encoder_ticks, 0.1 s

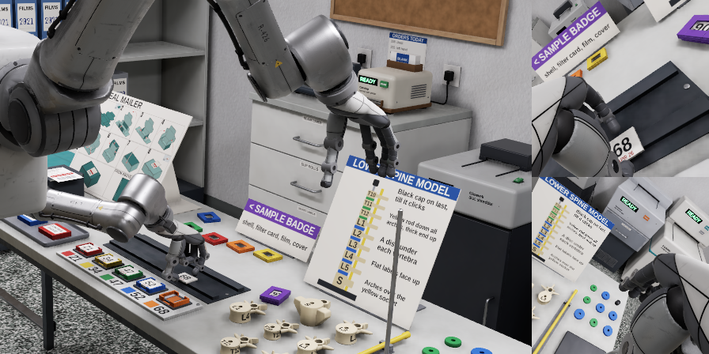R joints 5 139 -23 138 71 -19 68, 487 -427 401, 0 0 -100, 100 0 0, 104, tips 9 -10 133, 25 112 135, 7 113 135, -11 113 131. L joints 25 29 -62 109 0 -83 76, 547 100 15, 0 0 -100, -100 -9 0, 22, tips 15 -24 122, 17 -77 124, 7 -47 80, -11 -44 71. Torso joints 812. Base. Camera -470 -1332 782, 62 73 -29, 77 -64 5
2100,3628,1791,3616,2853,1828,2822,104,9,-10,133,25,112,135,7,113,135,-11,113,131,2332,2384,1347,3285,2044,1108,2916,22,15,-24,122,17,-77,124,7,-47,80,-11,-44,71,812,0,0,2048

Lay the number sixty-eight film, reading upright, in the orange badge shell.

2099,3627,1791,3616,2853,1828,2823,104,9,-10,133,25,112,135,7,113,135,-11,113,131,2332,2384,1347,3285,2043,1108,2916,22,15,-25,122,17,-76,124,7,-47,80,-11,-44,71,813,0,0,2048
